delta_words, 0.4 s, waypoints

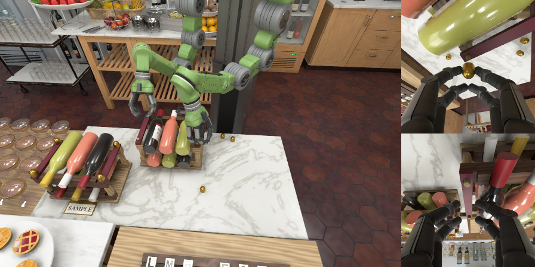R -254 600 686, -5 84 -54, 100 0 -9, 27, tips 18 -21 147, 18 21 147, -18 21 147, -18 -21 146. L 11 603 537, 24 96 -17, 56 0 83, 19, tips 18 18 147, 18 -17 146, -18 -7 144, -18 8 144. Base. Camera 809, 0 73 69, 100 0 0

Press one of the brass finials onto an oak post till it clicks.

R right 1 near 1 ccw 1 close 1t500500500i500500500m500500500r500501500 L left 12 down 7 away 6 tipaway 0 close 14t500498499i500502499m500495501r500505501 B500500500
